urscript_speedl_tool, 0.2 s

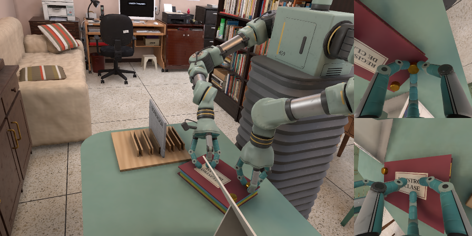R 132 514 686, 5 74 -67, -6 67 74, 30, tips 0 -23 146, 21 12 146, -20 12 146. L 256 520 603, 0 100 0, 95 0 30, 19, tips 0 19 145, 15 -8 146, -16 -8 145. Base. Camera 567, 3 46 89, 100 -7 0

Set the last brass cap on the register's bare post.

speedl(in_tool([0.000, 0.000, 0.000, 0.00, 0.00, 0.00]), a=5) # right
rq_move(173) # right
set_thumb([0.000, 0.000, 0.000]) # right
set_index([0.000, 0.000, 0.000]) # right
set_middle([0.000, 0.000, 0.000]) # right
speedl(in_tool([0.000, 0.000, 0.000, 0.02, 0.01, 0.05]), a=5) # left
rq_move(247) # left
set_thumb([0.000, 0.000, 0.000]) # left
set_index([0.000, 0.000, 0.000]) # left
set_middle([-0.003, -0.005, 0.004]) # left
set_base([0.000, 0.000, 0.00])
